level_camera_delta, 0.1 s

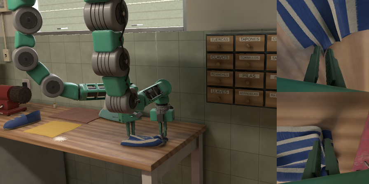R 95 559 1572, 0 100 0, 95 0 -32, 10. L -65 572 1642, 0 100 0, -92 0 -39, 14. Base. Camera 579, -1 20 98, 100 5 0

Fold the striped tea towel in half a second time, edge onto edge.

R500478499500492500512 L500474499500500500508 B500500500
